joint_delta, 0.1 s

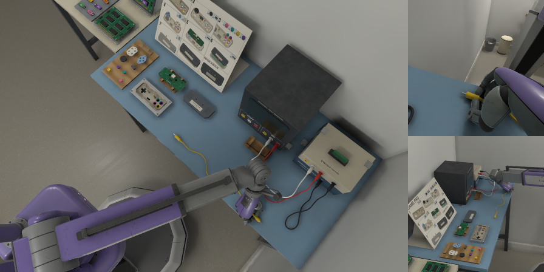R joints 29 78 155 145 99 -10, 490 -402 -3, 4 -50 -86, -99 11 -11, 0, tips 17 35 104, 19 58 104, 6 36 86, -9 31 78, -18 32 70. Torso joints 607. Base. Camera 370 -277 1056, 22 21 -95, 64 -77 -2

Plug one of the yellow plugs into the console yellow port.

R499498500499495506500t500501498i500499499m500500499r500500498l500499500
